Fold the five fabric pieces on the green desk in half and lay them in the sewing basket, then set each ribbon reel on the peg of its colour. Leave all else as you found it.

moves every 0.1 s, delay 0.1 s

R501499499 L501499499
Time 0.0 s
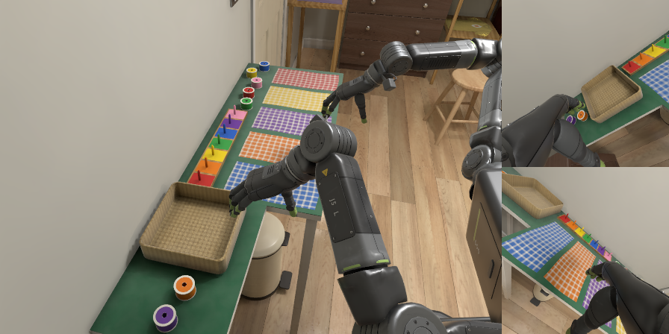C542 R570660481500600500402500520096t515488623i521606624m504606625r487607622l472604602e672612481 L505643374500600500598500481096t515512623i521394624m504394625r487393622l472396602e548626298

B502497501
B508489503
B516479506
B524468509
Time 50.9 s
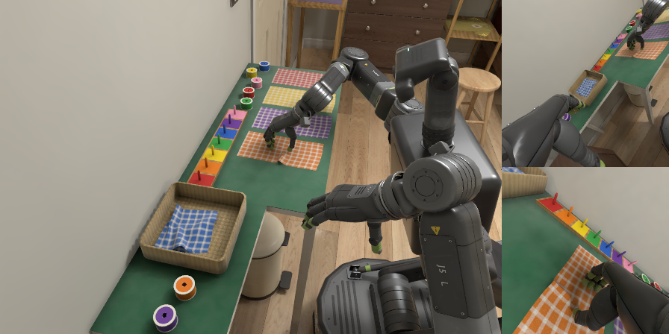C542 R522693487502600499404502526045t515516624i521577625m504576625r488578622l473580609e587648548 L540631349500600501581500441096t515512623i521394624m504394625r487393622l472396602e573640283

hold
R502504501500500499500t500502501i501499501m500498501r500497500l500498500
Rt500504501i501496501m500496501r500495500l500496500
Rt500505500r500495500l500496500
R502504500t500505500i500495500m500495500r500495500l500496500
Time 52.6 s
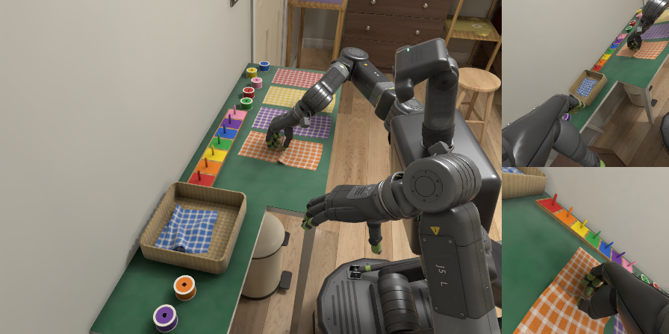C542 R522693487501600499404501526017t515537625i521574626m504562626r488555622l472557610e587648548 L540631349500600501581500441096t515512623i521394624m504394625r487393622l472396602e573640283

Rt500505500r500495500l501494500
Rt500506500r500495500l500495500
Rt500506500r500495500
hold
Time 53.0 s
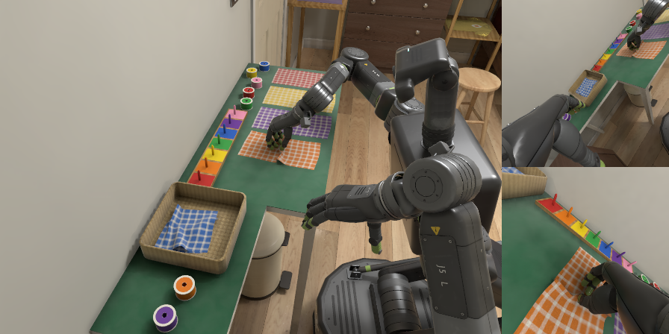C542 R522693487501600499404501526010t515543625i521574626m504563626r488549622l472550610e587648548 L540631349500600501581500441096t515512623i521394624m504394625r487393622l472396602e573640283

Rt501508496i500494499m500496498r500513499l500509500
Rt503526487i500483496m500489496r500512499l501512500
Rt505538476i499474492m501485494
Rt505534477i499476492m501487495
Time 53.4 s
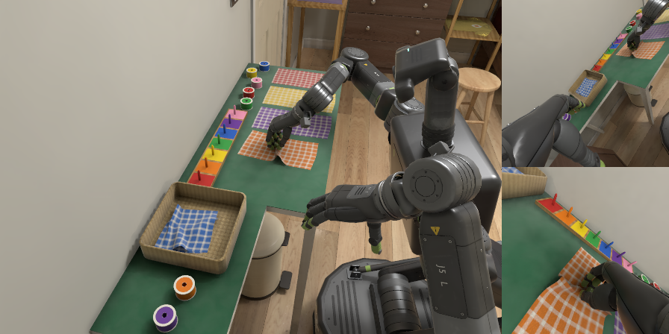C542 R522693487502600499404502526000t517560619i521567624m504556624r488558621l472559610e587648548 L540631349500600501581500441096t515512623i521394624m504394625r487393622l472396602e573640283

Rt504525482
Rm500495498
Rt499482507i500501501m500504503r500499500l500497500
Rt499483507i500498501m500501503r500496500l500494500
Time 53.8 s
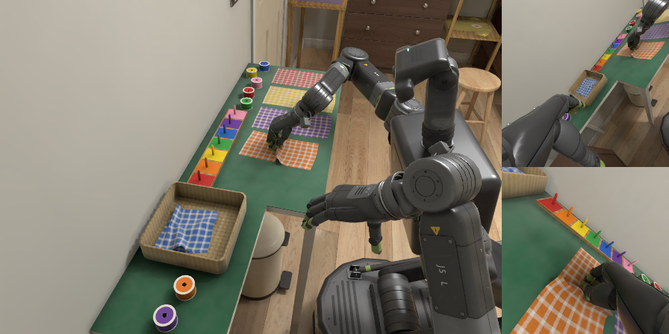C542 R522693487502600499404502526000t516562618i521568624m504552623r488559621l473561610e587648548 L540631349500600501581500441096t515512623i521394624m504394625r487393622l472396602e573640283

Rm500500503l500494500
Ri500497501m500498502r500496500l500494499
Ri500496500m500496500r500496500l500494499
Ri500495500m500496500r500496500l500494500
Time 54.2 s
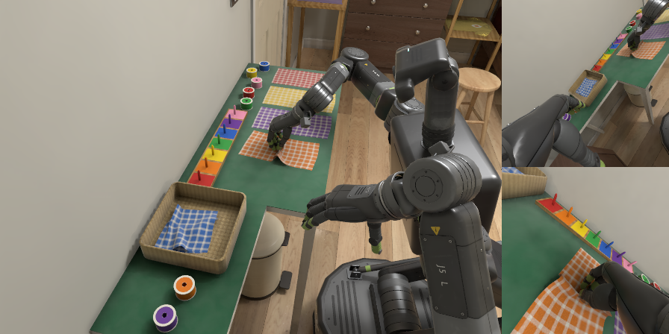C542 R522693487501600499404502526000t516551623i521567626m504549625r488554621l472552609e587648548 L540631349500600501581500441096t515512623i521394624m504394625r487393622l472396602e573640283

Rt499494501i500498500m500499500r500498500l500498500
Rt501513494i500488497m500496498l500503500
Rt503530483i499479493m501492495
Rt505537475i499475490m501489493
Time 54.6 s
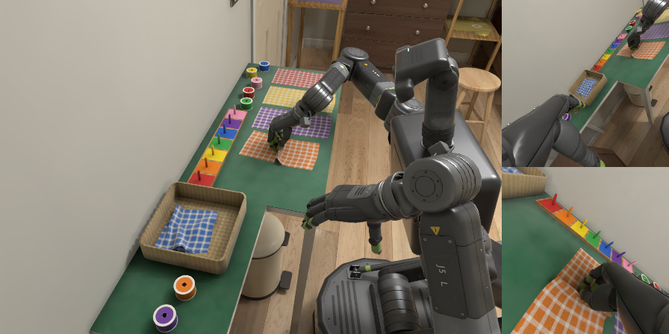C542 R522693487501600499404502527000t517554621i521564625m504546624r488552621l472552609e587648548 L540631349500600501581500441096t515512623i521394624m504394625r487393622l472396602e573640283

Rt505531477
Rt504529479i499476490m500494496
hold
Rt505527480
hold
R501499501500500500500
hold
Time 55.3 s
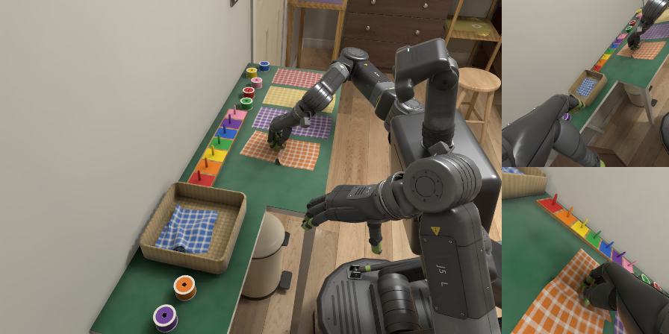C542 R522693487502600499404502526000t516560619i520564625m505542621r488552621l472553609e587648548 L540631349500600501581500441096t515512623i521394624m504394625r487393622l472396602e573640283

hold
hold
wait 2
R502494500t505525482i500477491m500496498l500501500
R503488500t502508494i500486495m499507502r500507501l499507501
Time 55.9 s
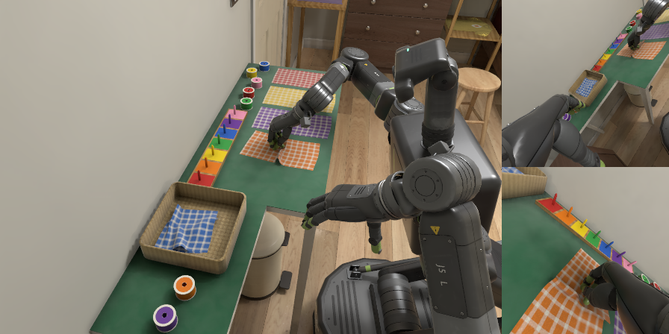C542 R522693487502600499404502526000t516560619i520564625m505542621r488552621l472553609e587648548 L540631349500600501581500441096t515512623i521394624m504394625r487393622l472396602e573640283

R502484500t499478504i500501499m499519504r500513501l500513501
R502485500t498466505i499509500m499529504r500516500l500517500
R503490499t499470505i500510501m499523504r500516500
R505494499t499477502i500508501m500515501l501509499
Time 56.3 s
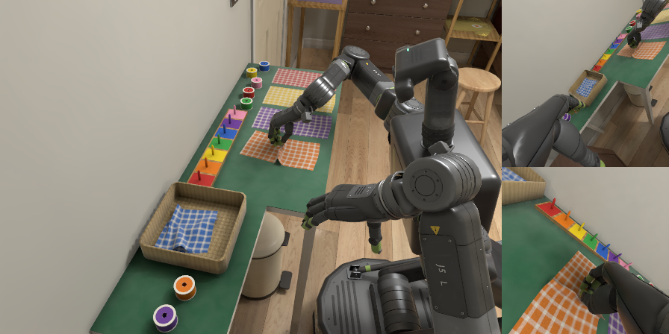C542 R523688487502600499404502526005t516543622i521566625m504559625r487564622l472566610e587647548 L540631349500600501581500441096t515512623i521394624m504394625r487393622l472396602e573640283

Rr500506500l501506499
hold
Rl500502500
hold
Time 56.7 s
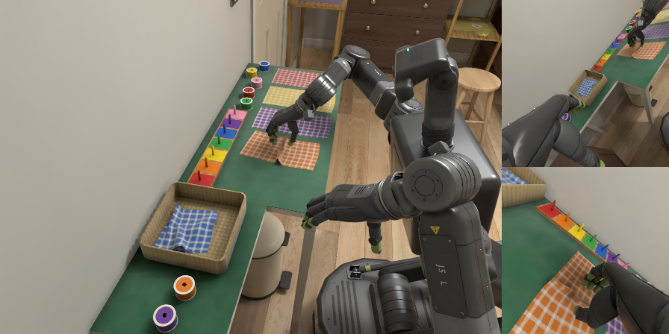C542 R524687486502600499404502526039t515520624i521574626m504574626r487575622l473576609e588646548 L540631349500600501581500441096t515512623i521394624m504394625r487393622l472396602e573640283

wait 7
R501503500501502500500
R500508500501504500500
R500511500500504500500
R500510500
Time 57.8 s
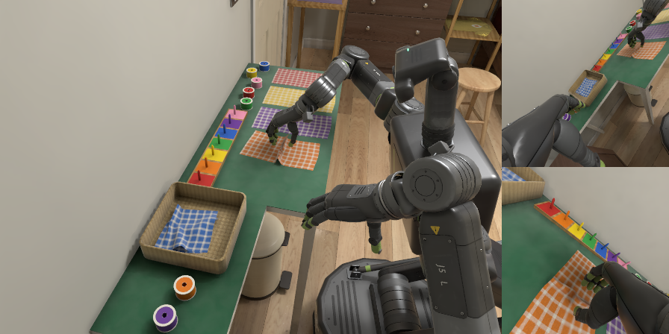C542 R524689486502600500405502530039t515520624i521574626m504574626r487575622l472577609e586647548 L540631349500600501581500441096t515512623i521394624m504394625r487393622l472396602e573640283

R501509500
R501507500
R501506500
R501504500
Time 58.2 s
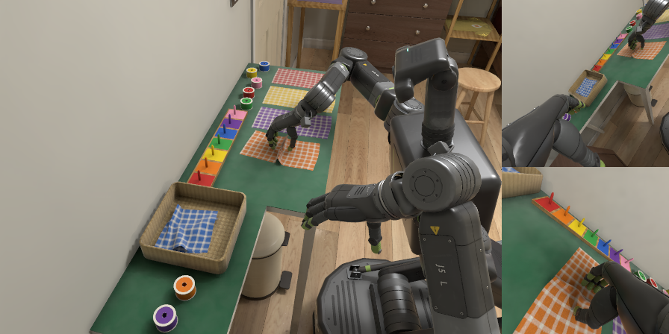C542 R524692486502600499405502531039t515520624i521574626m504574626r487575622l472577609e586648548 L540631349500600501581500441096t515512623i521394624m504394625r487393622l472396602e573640283

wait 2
Ri500501500
Rm500501500
hold
Rt500505500i500494500m500494500r500494500l500494500
Rt500511500i500489500m500489500r500488500l500489500
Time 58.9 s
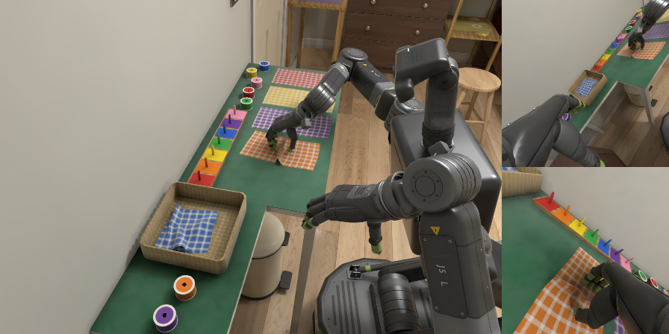C542 R524693486501600500405501531039t515520624i521574625m504574625r487575622l472577609e586649548 L540631349500600501581500441096t515512623i521394624m504394625r487393622l472396602e573640283

R502502501t500511500i500488500m500488500r500488500l500488500
Rt500505499i500495499m500499499r500495500l500495500
R503503500t502519494i500487496m500496498r500495500l500495500
Rt500502500i500498499m500498500r500499500l500499500
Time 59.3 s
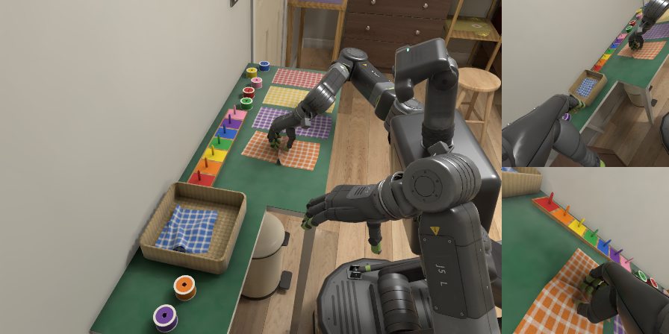C542 R523693487501600499405501531019t515531624i521567625m504565625r487563622l472565609e587649548 L540631349500600501581500441096t515512623i521394624m504394625r487393622l472396602e573640283

Rt501508497i500493498m500496499r500497499l500497500
Rt502520491i499487496m500493498r500497499l500497500
Rt505534480i499479492m500489496r500497500
Rt504527484l500498500
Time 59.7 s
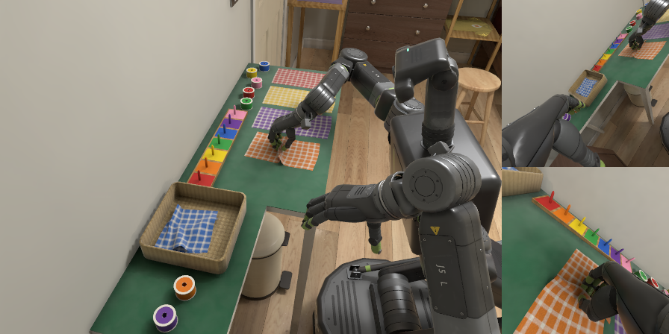C542 R524693486501600499405501531000t516545620i521558623m504558623r487559621l472561609e587649548 L540631349500600501581500441096t515512623i521394624m504394625r487393622l472396602e573640283

Rt503522488i499484494r500498500l500497500
Rt502516492i499486495m501496499r500497500
Rt501510496i499490497m501498500r500497500l501497500
Rt500503500i499493499m500499501r500497500l501497500
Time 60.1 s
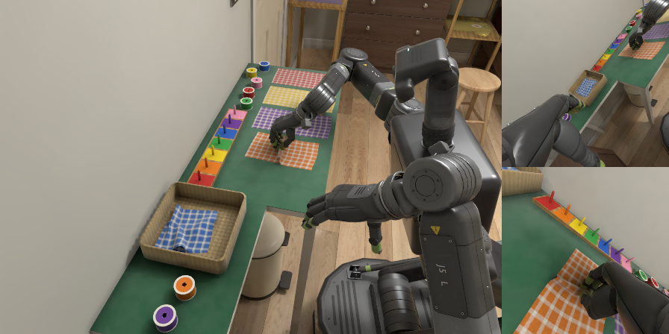C542 R524693486501600499405501531000t516546619i521558624m504555622r487557622l472558609e587649548 L540631349500600501581500441096t515512623i521394624m504394625r487393622l472396602e573640283

Rt500500501i499495499m500500501
Rt500498502i499496500m500500501r500498500l500498500
Rt500497502i500497500r500498500
Rt500496502i500498500l500499500
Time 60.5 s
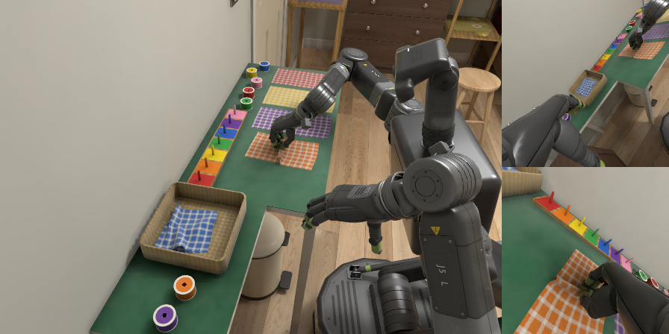C542 R524693486501600499405501531000t515543622i521556625m504556624r487553622l473555609e587649548 L540631349500600501581500441096t515512623i521394624m504394625r487393622l472396602e573640283

Rr500498500l500498500
Rt500498501
Rt500498501m500500501
hold
